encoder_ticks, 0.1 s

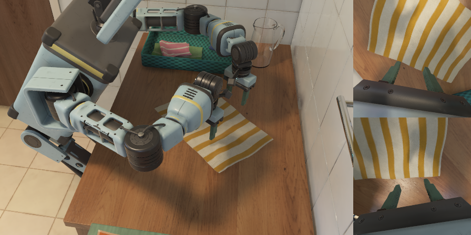R joints 128 33 -89 102 -86 93 13, 512 -134 112, -1 0 -100, 83 -56 -1, 60. L joints 127 12 -87 67 92 -94 -68, 611 59 117, -1 0 -100, -84 55 1, 60. Torso joints 299. Base. Camera 569 -1006 1021, -13 71 -70, 98 18 0
3501,2428,1039,3211,1071,3103,2192,60,3491,2186,1055,2809,3094,973,1273,60,299,0,0,2048

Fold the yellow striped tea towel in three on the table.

3488,2408,1032,3227,1059,3089,2330,60,3476,2097,1052,2620,3069,988,1063,60,299,0,0,2048
